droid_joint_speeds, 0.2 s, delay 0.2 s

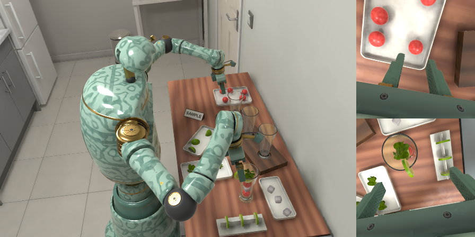R joints 91 67 -61 121 137 -130 -81, 441 -316 238, 18 1 -98, 0 -100 -1, 110. L joints 94 64 -92 100 107 -90 -117, 526 365 94, 18 0 -98, -1 -100 0, 38. Torso joints 286. Base. Camera 228 -1043 1083, 2 77 -64, 99 -9 -8

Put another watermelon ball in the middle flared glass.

[0.00, 0.00, 0.00, 0.00, 0.00, 0.00, 0.00, 0.00, -0.01, -0.09, -0.05, -0.05, -0.09, 0.00, 0.50, 0.61, 0.000, 0.000, 0.000, 0.00]
